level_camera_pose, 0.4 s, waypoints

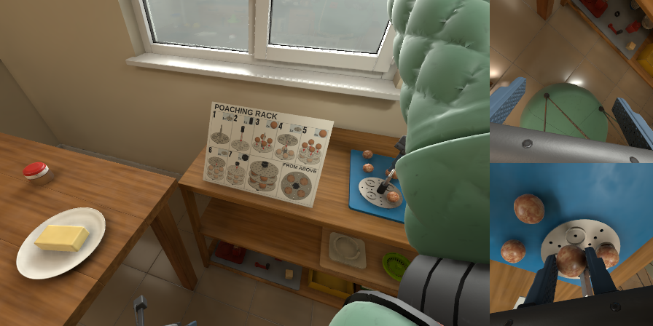R 534 549 544, -25 96 -11, 39 0 -92, 35. L -200 747 132, 12 93 35, 97 -18 14, 110. Base. Camera 1439, 0 68 74, 100 0 0
R633637386475596489539500408035 L450687283512593535597482514110 B500500500

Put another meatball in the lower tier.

R632639383475596489541500409032
